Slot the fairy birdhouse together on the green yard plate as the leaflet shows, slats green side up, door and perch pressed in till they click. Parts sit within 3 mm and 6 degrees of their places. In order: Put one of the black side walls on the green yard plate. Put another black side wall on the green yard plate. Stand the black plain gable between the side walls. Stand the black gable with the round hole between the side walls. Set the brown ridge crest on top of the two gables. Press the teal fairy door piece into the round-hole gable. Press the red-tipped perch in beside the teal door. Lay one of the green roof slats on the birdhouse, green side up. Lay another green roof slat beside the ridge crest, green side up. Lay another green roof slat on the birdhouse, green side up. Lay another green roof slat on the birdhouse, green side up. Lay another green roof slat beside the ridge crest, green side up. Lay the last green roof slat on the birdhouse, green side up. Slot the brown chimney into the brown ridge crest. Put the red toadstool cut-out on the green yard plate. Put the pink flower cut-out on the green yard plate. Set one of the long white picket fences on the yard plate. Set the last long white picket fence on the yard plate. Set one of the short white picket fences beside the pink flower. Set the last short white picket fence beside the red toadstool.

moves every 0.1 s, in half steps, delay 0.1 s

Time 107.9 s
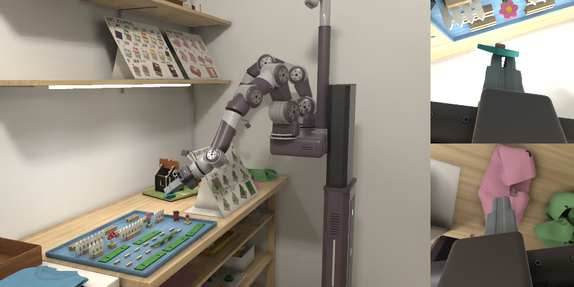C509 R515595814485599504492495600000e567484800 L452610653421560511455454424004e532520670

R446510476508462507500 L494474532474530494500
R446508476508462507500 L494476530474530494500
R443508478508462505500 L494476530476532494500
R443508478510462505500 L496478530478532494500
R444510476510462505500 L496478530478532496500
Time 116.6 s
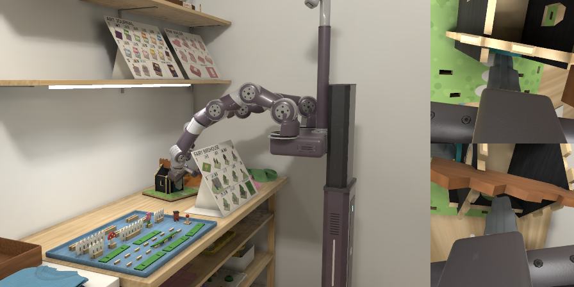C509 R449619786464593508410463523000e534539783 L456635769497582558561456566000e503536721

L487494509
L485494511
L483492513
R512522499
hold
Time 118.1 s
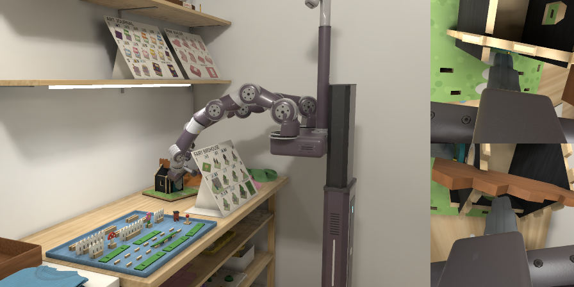C509 R449619786464593508410463523000e534539783 L457635768499582557561455566000e503536721

L502498498
L505496492
L504482478
L499462462
L495434452496496498500
L496414450492494495500
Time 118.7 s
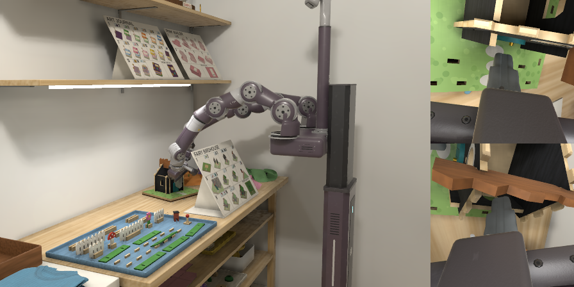C509 R449619786464593508410463523000e534539783 L457631764498582557560455566000e503532718

L497398458489490491500
L498390466487488489500
L504390468485486489500
L515392465483484489500
L527394456481484489500
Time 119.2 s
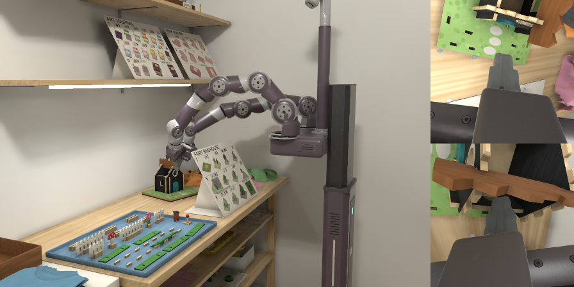C509 R449619786464593508410463523000e534539783 L456603752498588548549459577000e509503713

L538398449481482489500
L546406443481480489500
L554414440479480488500
L559418436479478488500
L563424434479478490500
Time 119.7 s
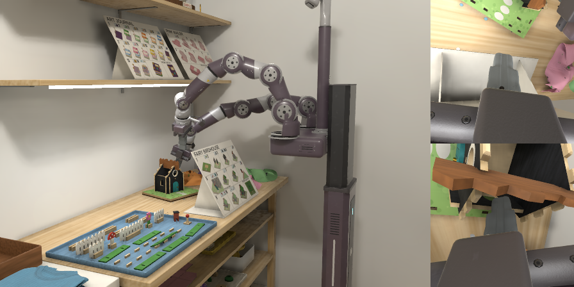C509 R449619786464593508410463523000e534539783 L465580739498594534533469589000e522485709

L569432431479478490500
L575444427479478490500
L584466424479480490500
L588492424478480492500
L583528432480480495500
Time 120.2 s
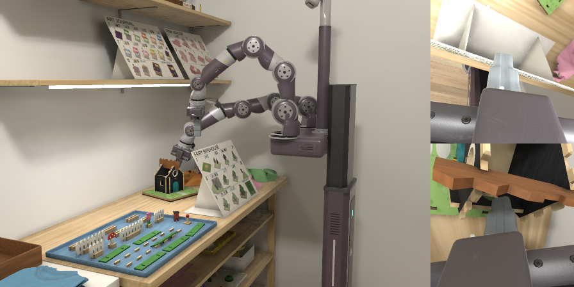C509 R449619786464593508410463523000e534540783 L485565718499599515511485598000e545469703

L576558441482482495500
L568572451484484497500
L559570458486488497500
L548558467490490497500
L536542476492494499500
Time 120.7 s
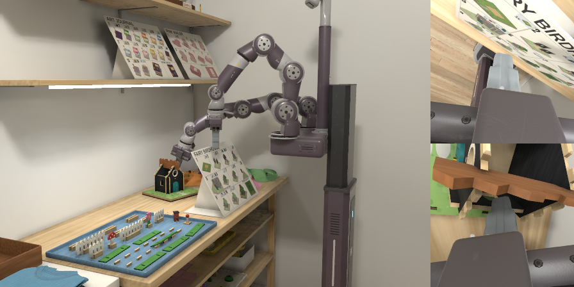C509 R449619786464593508410463523000e534540783 L501578705500600503498497600000e549470702

L521522487496496500500
hold
hold
hold
hold
L500500502
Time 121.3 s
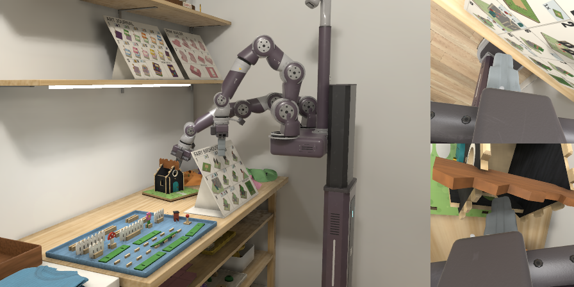C509 R449619786464593508410463523000e534539783 L506584702500600500495500600000e549471701

L500502502
hold
L500500500
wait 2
R508514501
R506508502500500498500
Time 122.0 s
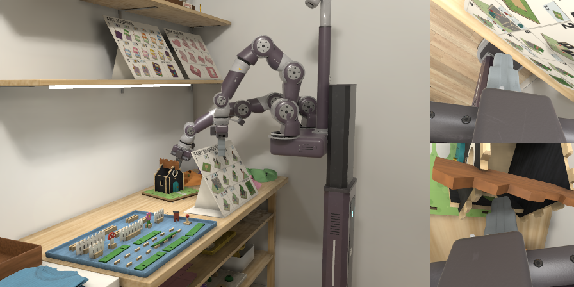C509 R449619786464593508410463523000e534540783 L506584702500600500495500600000e548471701

R504500502500500500500
R504492502
R506480500
R508466501
R512454499500502502500
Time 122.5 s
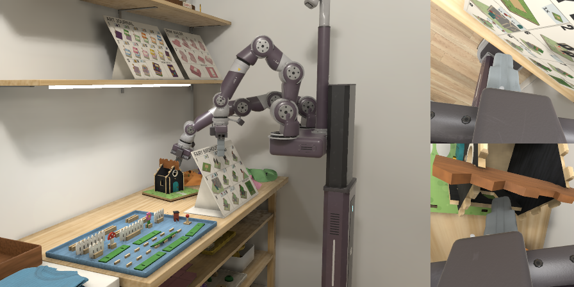C509 R449615786464593508410463523000e534534783 L505584702500600500495500600000e549471701

R514446499500506502500
R516442501498516504500
R518440505497526508500
R516442507497532512500
R516446507497534512528
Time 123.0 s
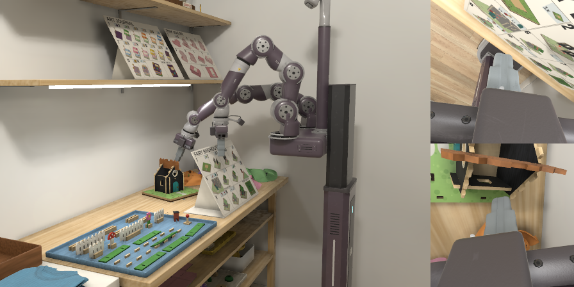C509 R452602786461591512416459535000e537521783 L505584702500600500495500600000e549471701

R516452507495536512500
R514454507495534512500
R512454507495534514500
R512456507495534516500
R514456507495532516500
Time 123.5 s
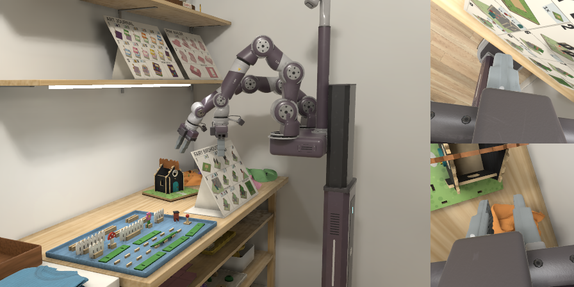C509 R455589788454586522439452563028e544507780 L505584702500600500495500600000e549471701

R514456505495532516500
R514456505493532516500
R512458507493532518500
R512456507493532518500
R514454507493530518500
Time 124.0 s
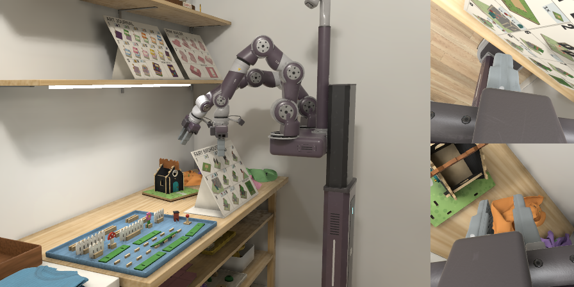C509 R458578789449580530467449580028e550501779 L505585702500600500495500600000e548471701

R514452507493530520500
R514450507493530520500
R516450505493526518500
R516452505493522516500
R514458505493518514500
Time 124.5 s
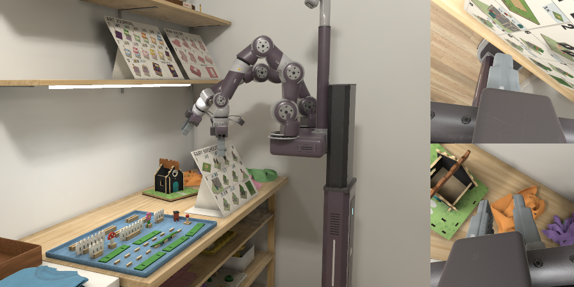C509 R461567790445575537493452587028e555496778 L505585702500600500495500600000e548471701

R510466505495514512500
R508478505498508506500
hold
hold
hold
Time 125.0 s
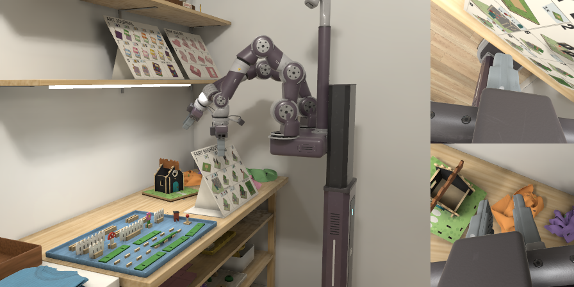C509 R462561791443572540504454589028e559492778 L505585702500600500495500600000e548471701

B496501500
B484504500
B468508500
L510496495 B458511500
B458511501
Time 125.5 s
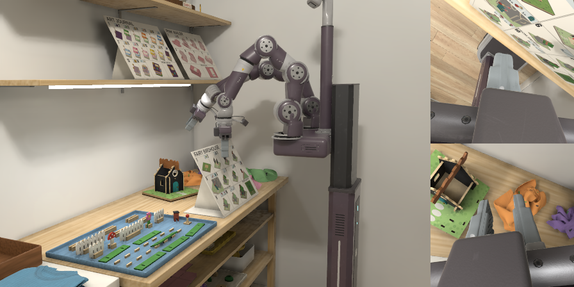C509 R468562786444573539503455589028e564492773 L512585697501600500495500600000e554471697

B468508501
B484504500
B496502505
B501501515
B502501526
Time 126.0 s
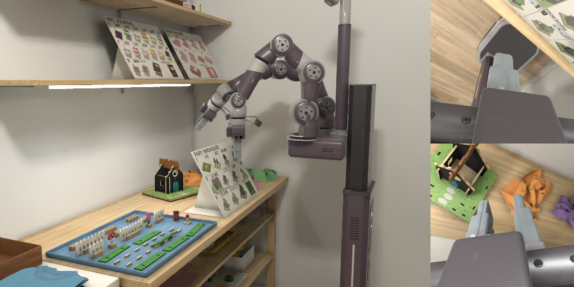C509 R477561777443572539503454589028e574493764 L521584688500600500494500600000e564471688

B501502538
B501503548
B501503558
B501503567
B501504573
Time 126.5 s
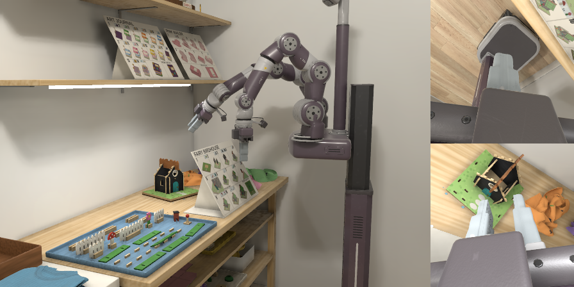C509 R469561747436572527486454588028e566493753 L529585668500600500475500597000e571471676

B502505578
B502505581
B501504582
B501504581
B502504579
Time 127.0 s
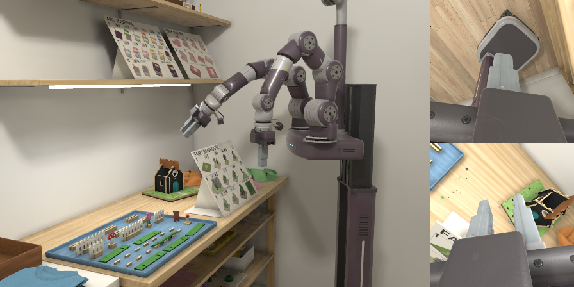C509 R467561700431572508461454580028e558492734 L547585642500600500448500585000e585471662

B502504575
B501504570
B501504562
B501503553
B501502543
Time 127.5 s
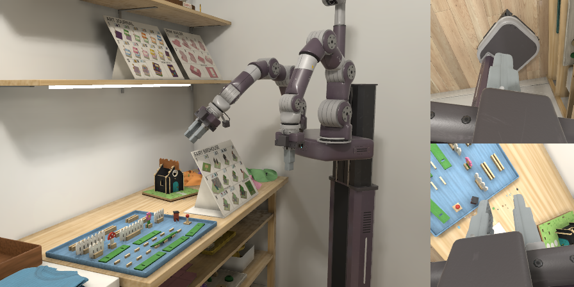C509 R476561662431572492443454568028e556492717 L567585625500600500429500571000e600471653

B501502532
B501501520
B501501509
B506502502
B514505499
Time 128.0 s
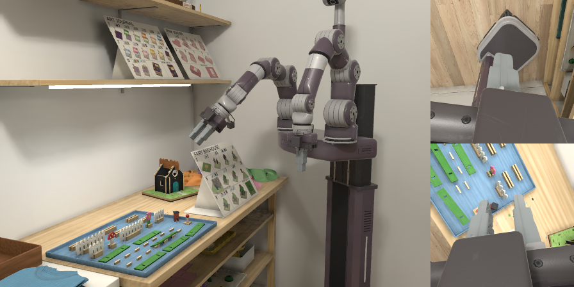C509 R479561652432572487439454564028e556493712 L573585621500600500425500566000e604471652

B517505499
B510503500
hold
hold
hold
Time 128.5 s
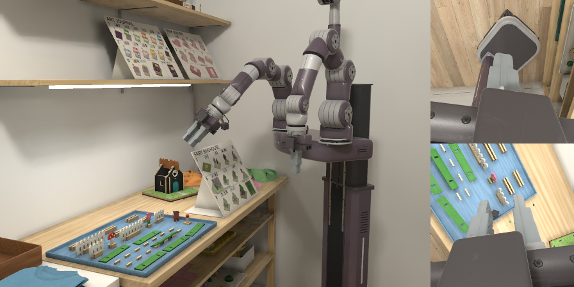C509 R474562649432573487439454564028e552492709 L568585617500600501425500566000e600471648

hold
hold
hold
hold
hold
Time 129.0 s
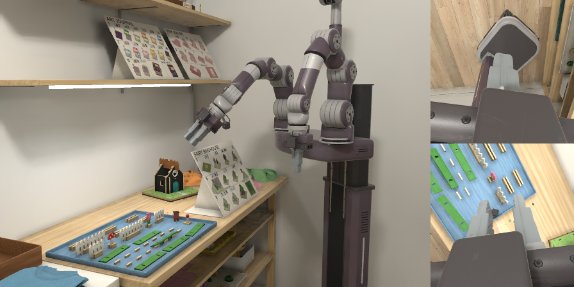C509 R475561649432572487439454564028e552493709 L569585618500600500425500566000e600471648

hold
E492499
E469497
E436494
E403491
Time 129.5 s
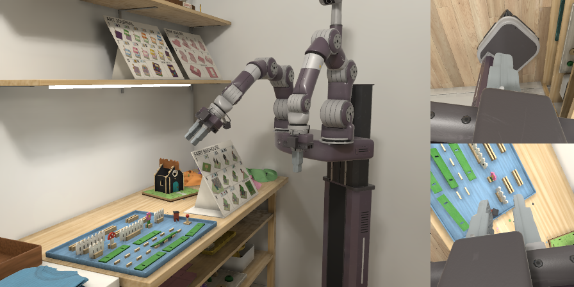C509 R475561649432572487439454565028e552493709 L569585618500600500425500566000e600471648

E379489
E372488
R501498503 L501498503 E383489
E410491
hold
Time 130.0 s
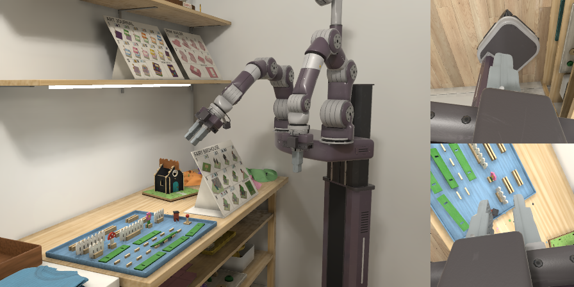C509 R475561649432572487439454564028e552493709 L569585618500600500425500566000e600471648

hold
hold
hold
hold
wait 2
R504522506496504502500
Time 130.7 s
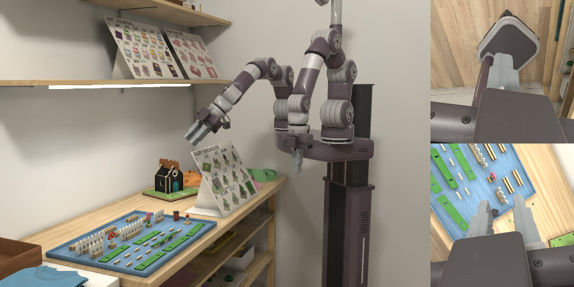C509 R475561649432572487439454565028e552493709 L569585618500600500425500566000e600471648

R505548510492510503500
R505574514486516505500
R505586516481522509500
R507592519477526508500
R507590519475526510500
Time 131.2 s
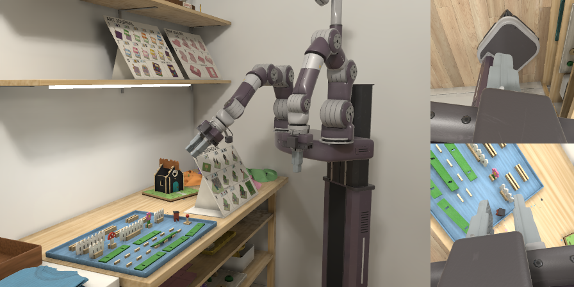C509 R476578652428568489450460577028e552505707 L569585618500600500425500566000e600471648

R507586517473526512500
R507584517471526512500
R505582516471524510500
R505584516471524510500
R505590516471524512500
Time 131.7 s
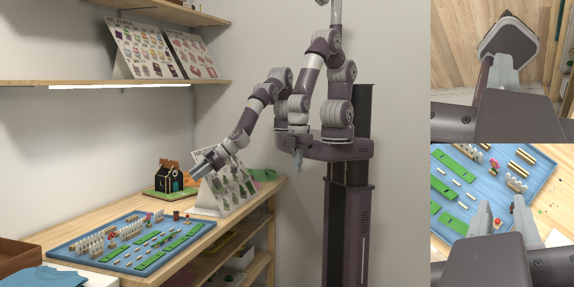C509 R477598655421560491470475592028e553521707 L569585618500600500425500566000e600471648

R507592517471522512500
R507592517473518512500e501584490 Le500498500
R503586516477514510500e493570485 Le500498500
R493568509485508507500e489560489 Le500498500
R486550505492504503500e487546493 Le498498498
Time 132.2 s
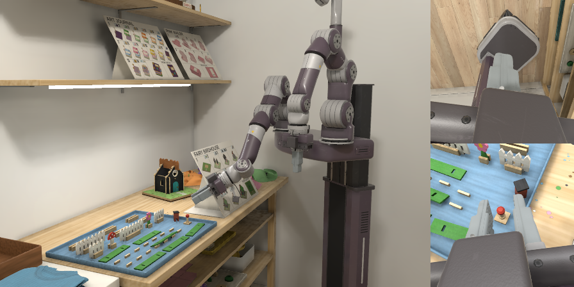C509 R478624659414551493491497600028e553546704 L569585618500600500425500566000e600471648

R490524503
hold
R500498502
hold
hold
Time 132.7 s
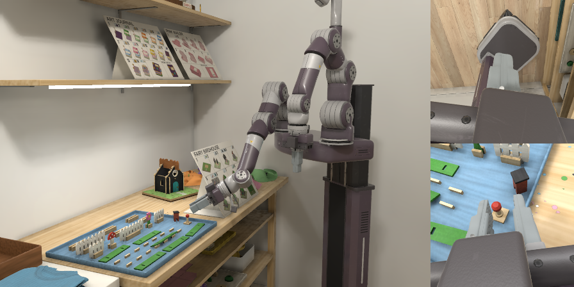C509 R476629659413550493492499600028e552549703 L569585618500600500425500566000e600471648

hold
R502498502
R498502496
R493508487498498500500
R489512485
R491510491
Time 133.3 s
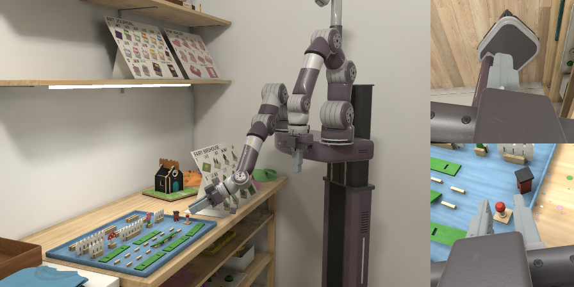C509 R475630657414550492491500600028e551551702 L569585618500600500425500566000e600471648

R490512497
R488514501e489512493 Le500498500
R488516503
R488514501
R492510501
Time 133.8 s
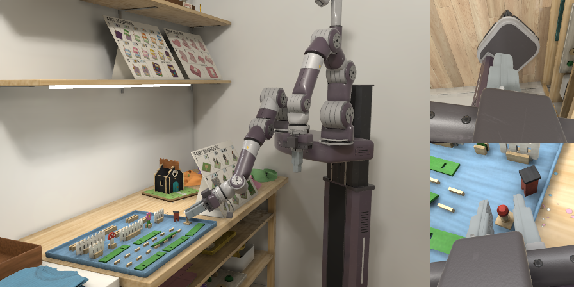C509 R471634656414550492491500600028e549555701 L569585618500600500425500566000e600471648

R496506502
R498502502
hold
hold
R502498500498500500472
hold
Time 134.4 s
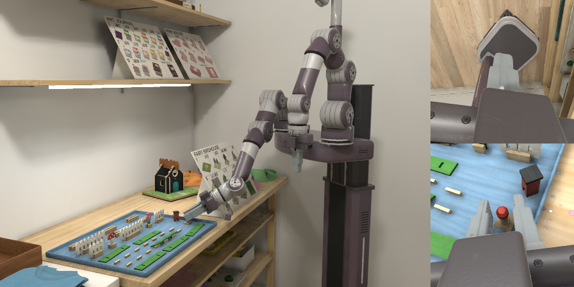C509 R470636656414550492491500600028e548558701 L569585618500600500425500566000e599471648

R502498502
hold
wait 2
R500494502
R500488502
R502482502
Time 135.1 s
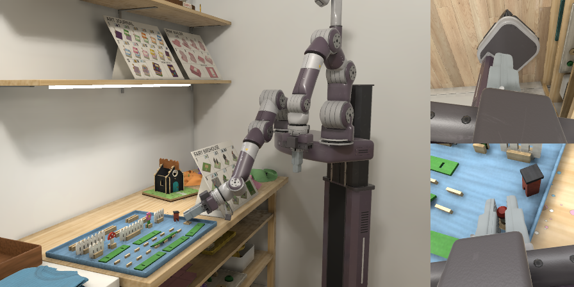C509 R470636656414550492491501600013e548558701 L569585618500600500425500566000e599471648

R502476504
R498460506504498500500
R493448509512496499500
R491440515520492496500
R486436519529488494500
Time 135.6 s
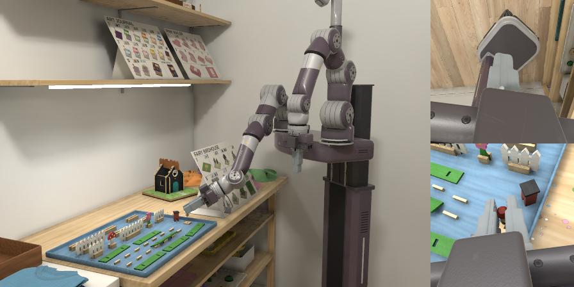C509 R469626657414551492488495599013e547546702 L569585618500600500425500566000e599471648

R484434519533486493500e480420496 Le500498500
R484438519535486491500
R486442519535486491500
R486446519535484491500
R488448519535484491500
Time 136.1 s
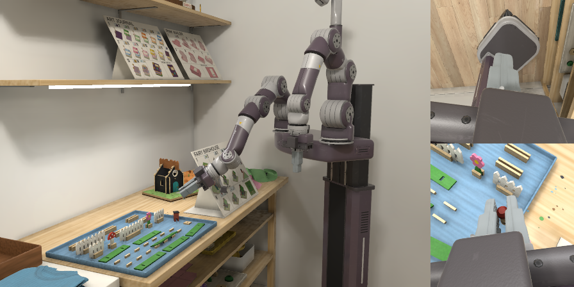C509 R466612661418557496475471592013e544530702 L569585618500600500425500566000e599471648

R488450519535484489500
R489452517533484489500
R489452515533482489500
R490456519533482489500
R490456521531480488500
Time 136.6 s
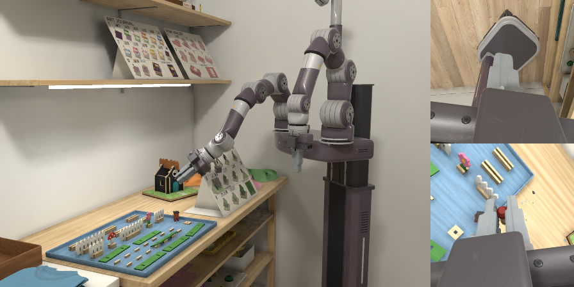C509 R462599665424565502456447572013e540514703 L569585618500600500425500566000e599471648

R490458521531480488500
R490460523531480488500
R490462525529480486500
R490464527529480486500
R490466529529480486500
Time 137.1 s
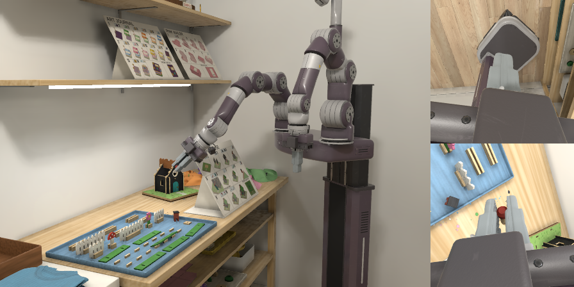C509 R460590670430571507441436549013e538506705 L569585618500600500425500566000e599471648

R489468533529478486500
R491470535529478486500
R491472537529478486500
R491476539527478486500
R491478541527476486500
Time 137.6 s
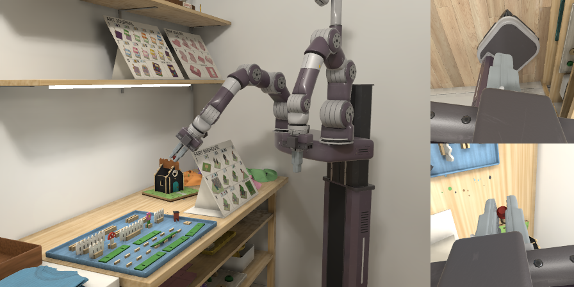C509 R456581679437577514425436515013e535498710 L569585618500600500425500566000e599471648

R490482543527476484500
R490484543525476484500
R490488545525476484500
R492490548525476484500
R492492550525476484500
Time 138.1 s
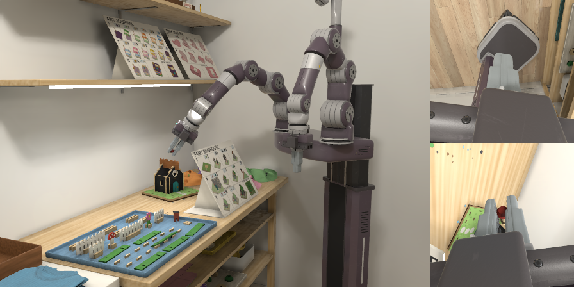C509 R453578690445581520417447484013e532494715 L569585618500600500425500566000e599471648

R492494552524476482500
R494498552524476482500
R494500554524476482500
R493502556522474482500
R493504558522474482500
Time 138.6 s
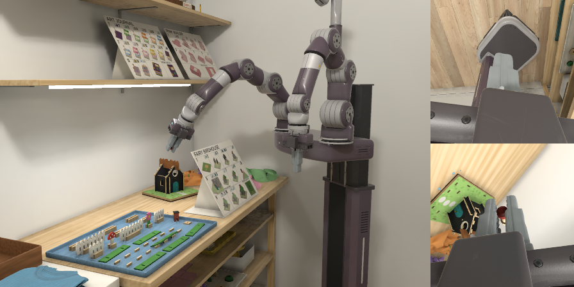C509 R451577703453584526417467456013e529493720 L569585618500600500425500566000e599471648

R493506562522474482500
R495510564522476482500
R494514570520474480500
R496518574520476482500
R497530586515482485500
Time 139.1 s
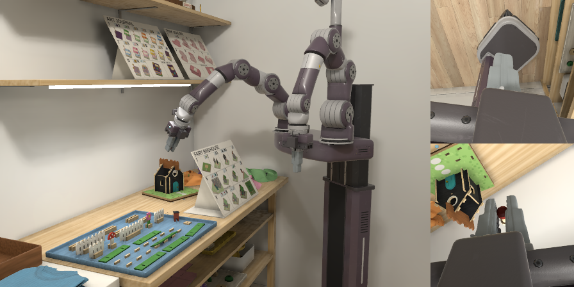C509 R449580719461586532426492433013e524494727 L569585618500600500425500566000e599471648

R498544594509488491500
R505558593
R509568585502498500500
R516578576
R521584568
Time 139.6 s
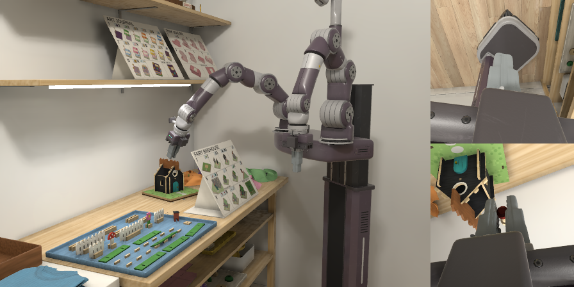C509 R449593740464587535432501427013e520497735 L569584618500600500425500566000e599471648

R525586564
R527586562
R528580556
R528574550
R523556540
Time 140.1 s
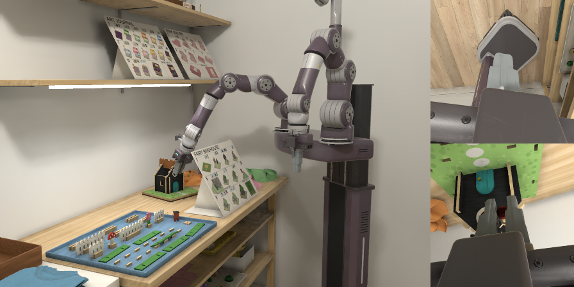C509 R455615757464587535432501427013e515508743 L569585618500600500425500566000e599471648

R520542530
R513522515
hold
hold
hold
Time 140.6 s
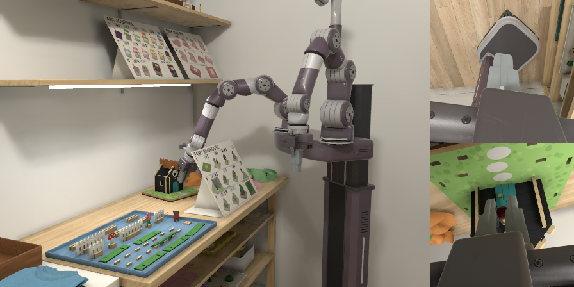C509 R459625764464586535431501427013e515515747 L569584618500600500425500566000e599471648

hold
hold
hold
R502498498
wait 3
R498498504498498502500
R491498507
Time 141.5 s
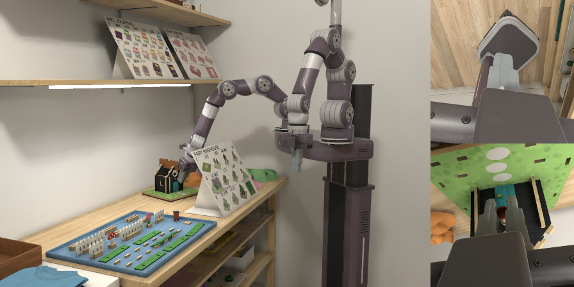C509 R459625763464586535431501427013e515515747 L569585618500600500425500566000e599471648

R491498509
R493498507
R496498506
R496498506
R496498504
